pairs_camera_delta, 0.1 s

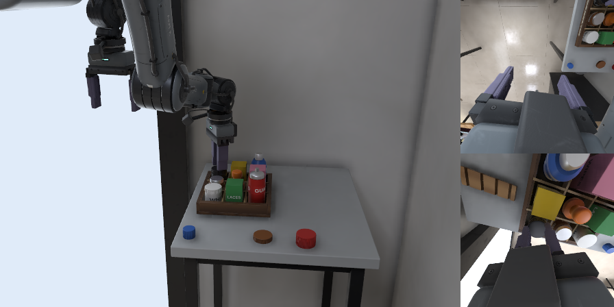R -30 27 1278, -1 93 36, 36 34 -87, 31. L -269 -117 1066, 0 94 35, 96 10 -26, 94. Base. Camera 555, 0 -94 -35

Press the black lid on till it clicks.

R: position x=+0 y=+0 z=+0 rotation rx=+0.1 ry=+0.0 rz=+0.0 grip=-13 | L: position x=+0 y=+0 z=+0 | base forward=+0 left=+0 turn_left=+0.0
